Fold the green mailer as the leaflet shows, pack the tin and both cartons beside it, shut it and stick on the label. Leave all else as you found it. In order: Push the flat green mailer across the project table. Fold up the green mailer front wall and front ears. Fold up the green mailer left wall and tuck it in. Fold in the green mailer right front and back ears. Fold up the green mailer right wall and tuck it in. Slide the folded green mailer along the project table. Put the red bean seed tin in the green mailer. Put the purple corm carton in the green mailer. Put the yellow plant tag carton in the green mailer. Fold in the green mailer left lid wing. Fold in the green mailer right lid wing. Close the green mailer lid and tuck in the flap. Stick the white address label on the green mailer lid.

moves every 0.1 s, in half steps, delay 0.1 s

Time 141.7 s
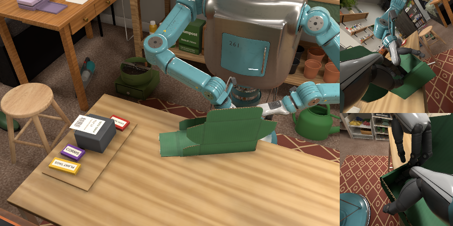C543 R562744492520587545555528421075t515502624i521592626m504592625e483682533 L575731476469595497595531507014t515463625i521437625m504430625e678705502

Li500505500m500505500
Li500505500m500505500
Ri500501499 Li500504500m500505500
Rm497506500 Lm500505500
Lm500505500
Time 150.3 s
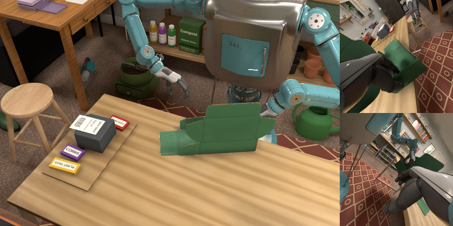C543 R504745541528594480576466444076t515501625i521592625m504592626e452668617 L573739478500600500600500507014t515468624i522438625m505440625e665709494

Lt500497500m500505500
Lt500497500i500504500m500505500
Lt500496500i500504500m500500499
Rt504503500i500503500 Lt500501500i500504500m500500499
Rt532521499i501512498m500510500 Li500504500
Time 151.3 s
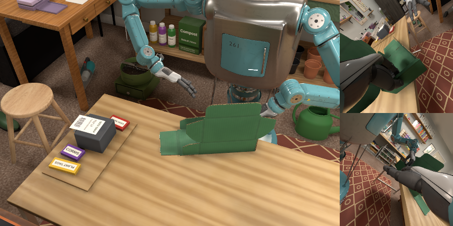C543 R504745541528594480576466444037t571592581i526640601m504648607e452668617 L573739478500600500600500507007t515465624i521443625m505443626e665709494

Rt487511495m500505495
Rt494503499
L500502500500504500500t501489497i500506498m500504498
Rt498501499 L500500496500510500500t502481494i499511496m500507497
L500500491500518500500t502479492i499512495m500507496
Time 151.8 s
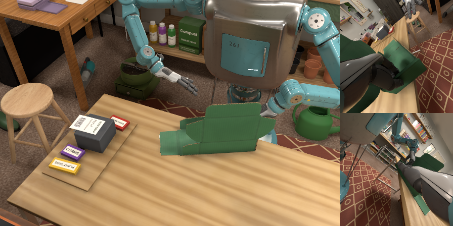C543 R504745541528594480576466444030t556604574i526644597m504653602e452668617 L573739478500600500600500504005t515464624i521444625m504444625e665708493

L499500488500524500500i499513495m500508496
L497500488500530500500
L498500486500532500500
L498500486500532500500i500514494m501507497
L498500486500530500500
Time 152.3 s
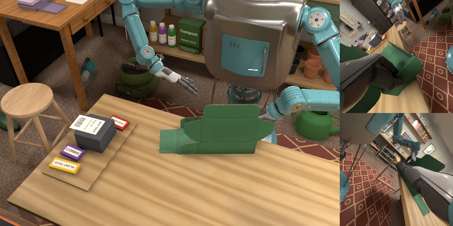C543 R504745541528594480576466444030t555604574i526644597m504653602e452668617 L573739474500600500597500478004t517463624i521443625m504445625e661706490

L499500488500528500500
L501500489500524500500
L499500493500516500500t499480492
L498500495498510499500
hold
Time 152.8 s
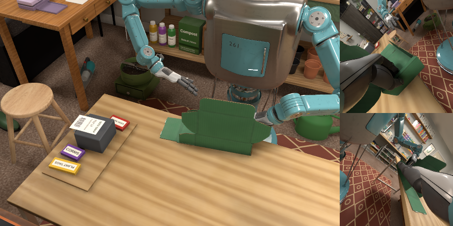C543 R504745541528594480576466444030t555604574i526644597m504653602e452668617 L573739472500600500592500460004t517463624i522444625m505445625e657705487

L500500500500502500500
hold
hold
L500500500501508498500
L502500501501516498500
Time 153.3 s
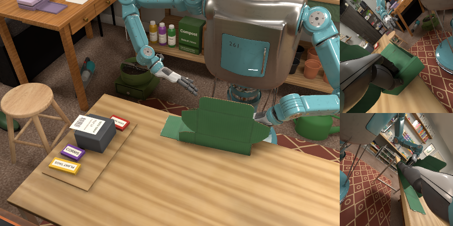C543 R504745541528594480576466444030t555604574i526644597m504653602e452668617 L573739472500600500591500458004t517463624i522444625m505445625e656705487

L500500500500520500500
L500500500500520500500
L500500500500514500500
L502500501500508500500
L502500501500504500500t498480492
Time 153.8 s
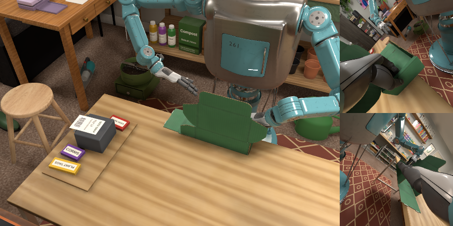C543 R504745541528594480576466444030t555604574i526644597m504653602e452668617 L573739472500600500584500446004t517463624i522444625m505445625e654704485

L500500500
hold
hold
Lt498485495i499510496m500505498
Lt499495499i499503499m500502500
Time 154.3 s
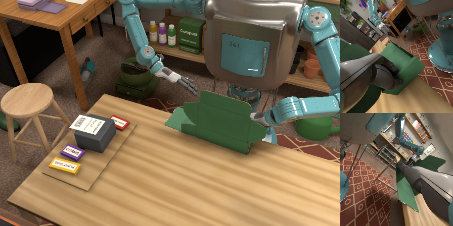C543 R504745541528594480576466444030t555604574i526644597m504653602e452668617 L573739472500600500584500445004t516463624i522444625m505445625e654704485

Lt500501500i500499500m500499500
Lt500501500i500499500
Lt500501500i500498500m500498500
Lt500502500i500498500m500498500
Lt500505500i500494500m500493500
Lt499511499i500489500m500488500
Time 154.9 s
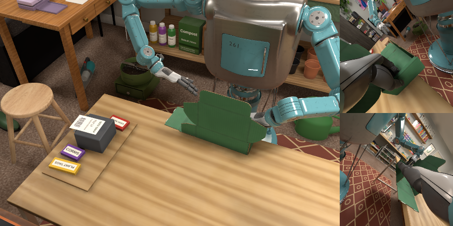C543 R504745541528594480576466444030t555604574i526644597m504653602e452668617 L573739472500600500584500445012t516468625i522440625m505441625e654704485

Lt499515500i500485500m500487500
Lt499517500i500483500m500486500
Lt500517500i500483500m500484500
Lt500517500i499483500m500483500
Lm500485500
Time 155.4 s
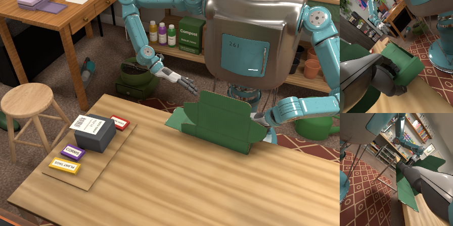C543 R504745541528594480576466444030t555604574i526644597m504653602e452668617 L573739472500600500584500445056t515489625i522417626m505420625e654704485

hold
hold
hold
hold
L500496500
L500490500
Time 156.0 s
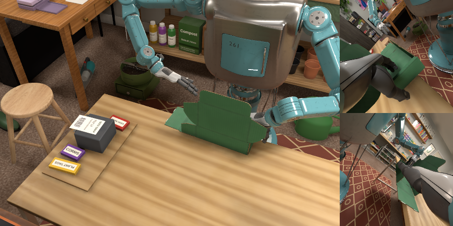C543 R504745541528594480576466444030t555604574i526644597m504653602e452668617 L573738472500600500583500445075t515498625i521408625m505408625e654704485

L500478500
L500468500
L497454501
L492448503500498500500
L472466514500490500500
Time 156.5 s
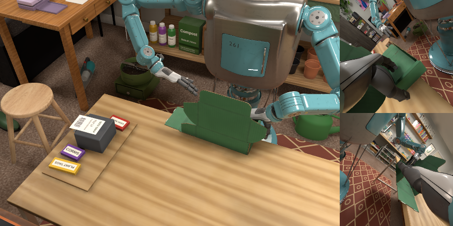C543 R504745541528594480576466444030t555604574i526644597m504653602e452668617 L572730472500600500584500445075t515498625i521408625m505408625e653701482

L451488521499482502500
L440498525501478503500
L443502524501478503500
L458518520502484501500
L474538513500490500500
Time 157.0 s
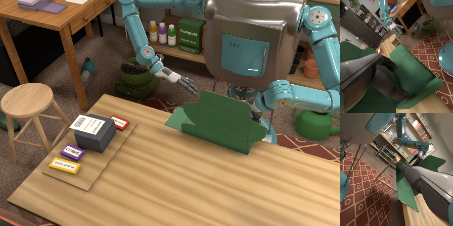C543 R504745541528594480576466444030t555604574i526644597m504653602e452668617 L560728477499600500591501459075t515498625i521408625m505408625e645704482

L489554504
L497558501
L500538500
L500514500
hold
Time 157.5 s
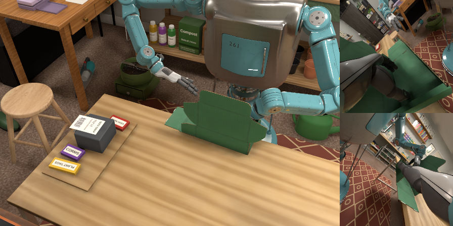C543 R504745541528594480576466444030t555604574i526644597m504653602e452668617 L558739478499600500593501462075t515498625i521408625m505408625e645708486

hold
R515522500496508498500 L502532501500502500500
R529542500494516495500 L502558501500504500500
R528542502496516494500 L500550500
R519530502497512497500 L500522500
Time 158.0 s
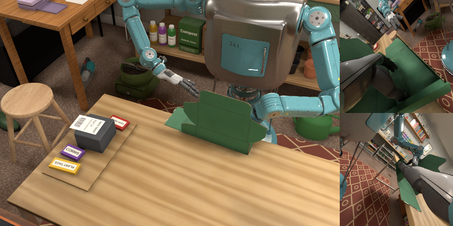C543 R508750541528593476571463440030t555604574i526644597m504653602e452672615 L558747479499600501592501461075t515498625i521408625m505408625e646711488

R515522500496508498500 L500510500
R515522500496506498500 L500510500
R515522500497508497500 L500510500
R517526501497510497500 L500512500m499500500
R520532500497512497500 L502516501
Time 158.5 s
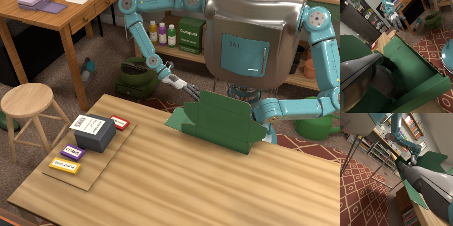C543 R512756541529591471564459435030t555604574i526644597m504653602e454679617 L558749478499600500592501461076t515499625i521408625m505408625e645711488

R522534499497512497500 L502522501
R510528487497506497500 L503524499
R488516464498496499500e503526479 Lt499497500
R471506443498486499500e493518457
R469502433500480500500m500501499e492520446 Lm499498501
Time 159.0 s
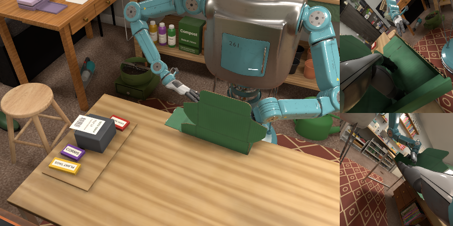C543 R514763536530590468562456435030t555604574i526644597m505653602e456689615 L557749479499600500592501460077t516500624i521408625m505409625e645711488

R471504414502472501500e494534422 Lt499496500
R483504398502468501500m497501498e500544399 Li501500500
R510502390502468501500m497501498 Lt499495500
R539500401502472501500 Lt499495501
R556500420502476501500m498500500 Lm498498502
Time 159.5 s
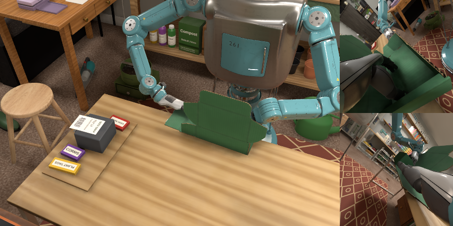C543 R513763510538590478578456455030t555604574i526644597m504655600e458700590 L557749478499600500592501460077t516500624i521408625m505409625e645711488

R560500442502482501500m500499501 Lt499494501i500501500
R557500458500486500500i501500500m501499502 Lm498497502
R534500478m501499501 Lt498494501
R483502514500506500500e489488519 Lt498494501
R436500543501516503500t499500500 Lt498493501
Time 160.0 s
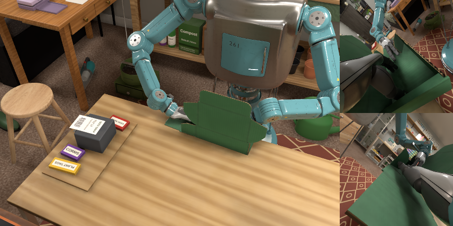C543 R524763502540590482582456463030t555604574i527644597m504653602e462703579 L557749478498600500592501460076t516500624i521408625m504409625e645711488

R412498552503520503500t501500500
R410494547504520506500 Lt498493500m498496501
R408490537505518509500
R406486527508518510500e477452545
R407482510513520515500e478448525
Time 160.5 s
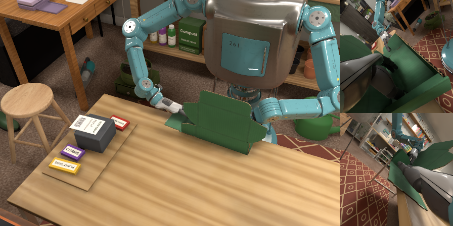C543 R501761514532592478576462448030t556604574i527644597m504653602e454693596 L558749479498600500592501460076t515499624i521408625m504408625e646711488

R415478488514522517500e481454507
R433482454511518514500e491480476 Lt498493501
R462492430507512508500e500502452 Lt498492501
R512502426503506503500e506516443
R547508449498502499500e508518458
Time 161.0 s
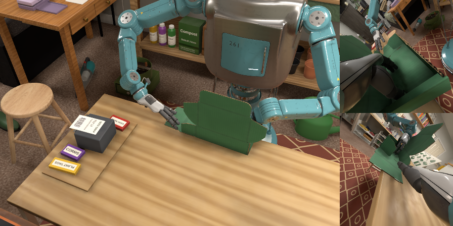C543 R485758505519597483571475434030t556604574i527644597m504653602e453689589 L558749479498600500592501460076t515499624i521408625m504408625e646711488

R555508494495494496500
R560514532493486492500 Lt498491500m500495501
R565522550488482488500 Lt498490500
R571526541486480483500i502502498 Lm501496500
R572522498488478483500i500500499m502500501 Lt499490500m502496501
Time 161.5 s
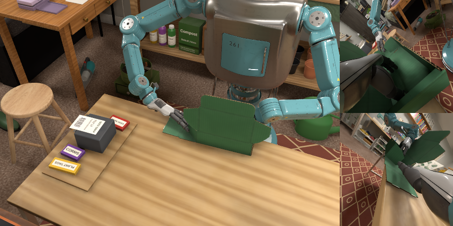C543 R500761508528594478574465442030t556604574i527644597m503653602e456695593 L558749478498600499592501461077t515500624i521408625m501408625e646711488

R565516453492480488500i499499500e529544441
R551508431496486494500m501500500e526532424 Lt499489501
R526502448m500501499 Lm503497501
R487502500500502500500i500501500 Lm503497501
R451500550500508500500i500500501m499501498 Lt499489501m504497501
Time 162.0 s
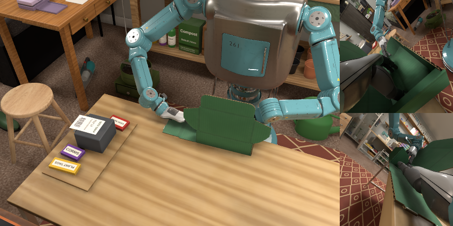C543 R513763498538590477577456454030t556604574i526643596m506654602e460702582 L558749477498600499592501462076t515499624i521408625m502407625e646711488

R432498581500516500500i501500501m499498502
R435496576502518501500m499500500 Lm504498501
R460498543502512501500
R485502513 Lt499488500
Rm500499500
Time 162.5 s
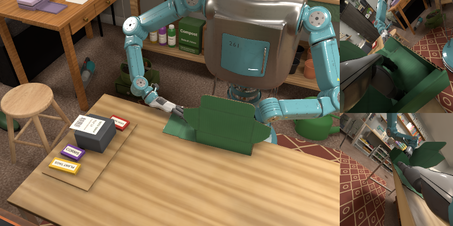C543 R499762513534590473571456445030t556604574i527643597m504654602e456697599 L558749478499600499592501462077t515499624i521409625m505406625e646711488

Lm501500502
R501500498 Lt499488501
L501520507t499488501
L501514507m500500501
L502508505
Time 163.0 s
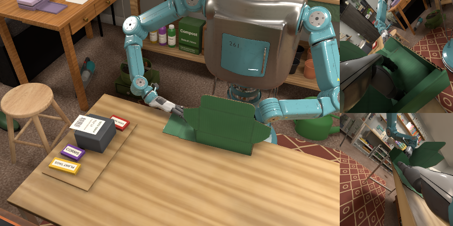C543 R500762513535590474571457445029t556604574i527643597m504653602e456697599 L557749478498600499592501461073t514496625i521408625m505407626e646711488

L502504505
L502498505t501493500
L500492504t501497500m500501500
L488494521502492501500t501503500
L471500548502480501500t501508500m499501499
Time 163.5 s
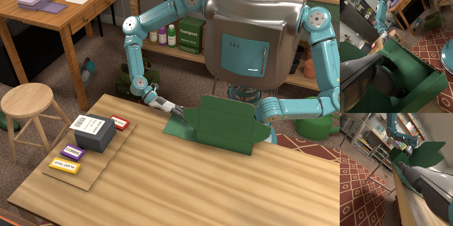C543 R499762513535590474571457445029t556604574i527643597m504653602e456697599 L557748479499600500592501461065t514488625i521409625m505407626e645712488

L475504570500480500500t501509499
L492504575500486500500
L507502556
L510502531500502500500
L508502512500508500500
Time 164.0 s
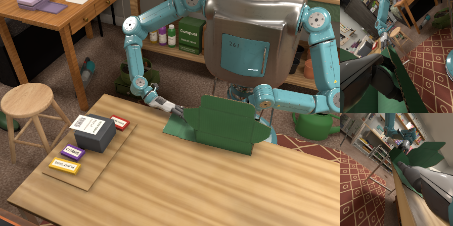C543 R499762513535590474571457445029t556604574i527643597m504653602e456697599 L555748494499600500596501473074t515498624i521409625m504408625e647716493

L507502510500508500500
L508500510502508501500
L508500510502508501500
hold
hold
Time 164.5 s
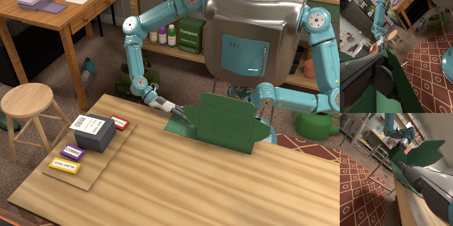C543 R499762513535590474571457445029t556604574i527643597m504653602e456697599 L556748497498600501594502466075t515498624i521409625m504408625e648716493

L496500489
L487500470
L492500450
L503500435
L513498429
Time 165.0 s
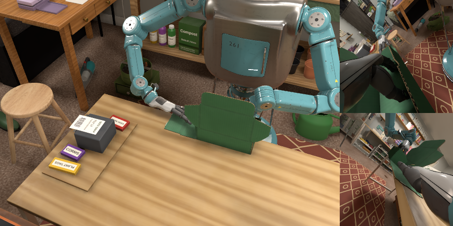C543 R499763513535590474571457445029t556604574i527643597m504653602e456697599 L555748490499600501594502466075t515498624i521409625m504408625e646714491

L515498428498502499500
L513504449
L506514477
L502520496
L500522500
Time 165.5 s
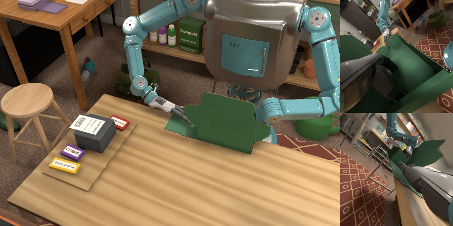C543 R499762513535590474571456445029t556604574i527643597m504653602e456697599 L558749477499600500594501465075t515498624i521409625m504408625e647711488

L502524501t500500501
hold
hold
Lt499498501i500499500m499498501
hold
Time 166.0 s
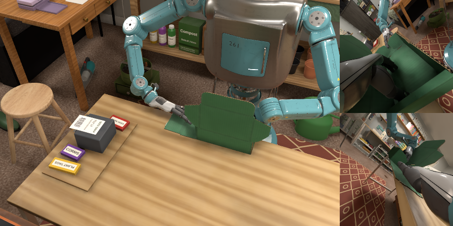C543 R500763514535590474571456445029t556604574i527643597m504653602e456697599 L558749477499600500594501465075t516499625i521409625m505409625e646711488

R506502487500498500500 Lt499498500
R527504455500488500500e508516449 Lt499500500m499497501
R550504428500482500500e516524417 Lt500497500i500503500m500500501
R562502427e519524421 Lt500493501i500505501m500501501
R561502438m500499502e519520438 Lt500494500
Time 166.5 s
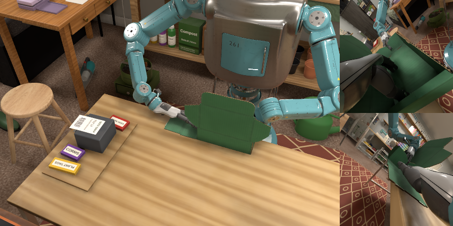C543 R509763502537590477576456452029t556604574i527643597m504653602e459701585 L557749477499600500594501465075t516499625i521410626m505410625e646711488

R552502444e518516447 Lt499495500i500502500
R539502449m500500501e517512453 Lm499500500
R520500470500500500500m499501499 Lt500496501i500501500
R500500496
R474500528m499501498 Lt500497500i499500500m499499500
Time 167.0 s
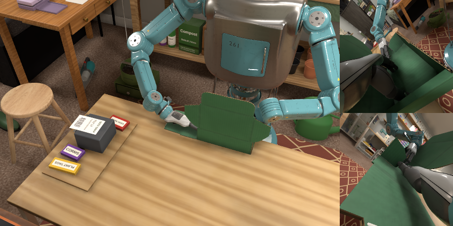C543 R516763494537590476576456452029t556604574i527643597m505653603e463704577 L558749477499600500594501465074t516499625i521410626m504410625e646711488

R454502547500500500500 Li500499500
R447502548500496500500m499501499 Lt499498500
R449500540500494500500
R448500536500494500500e487482525
R455500530502494501500m500499501
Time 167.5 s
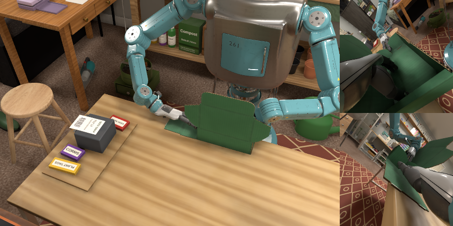C543 R504763505538590477577456455030t556604574i527643597m504654601e459700587 L558749477499600500594501465075t516499624i521410626m504409625e646711488

R475502517
hold
hold
Lt500499501
hold
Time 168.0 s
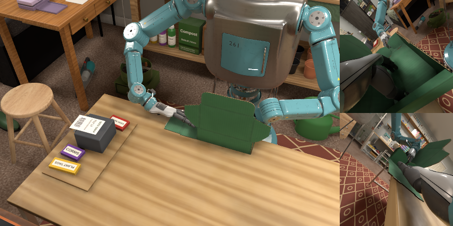C543 R501763507538590478578457455030t556604574i527643597m504653602e458699588 L558749477499600500594501465075t516499624i521410626m504409625e646711488

R504500500501498498500
R515502505501490498500
R531502499500484500500 Lt499496500i499500500m500500501
R554502478500484500500 Lt499494500i499502500m500501501
R571502460500486500500 Lt500493500
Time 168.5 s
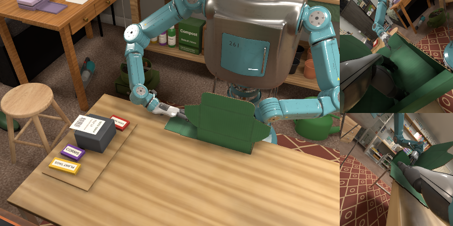C543 R510763505540590482582456464029t556604574i527643597m504653602e459701584 L558749477499600500594501465075t516499624i521410626m504409625e646711488

R580502455500488500500i500501499 Lt500495500
R576500460500490500500m501500500e522512442 Lt499496500i500501500
R565500468500490500500 Li500499500
R550500477500492500500 Lt499497500m500500501
R542502486i500501498
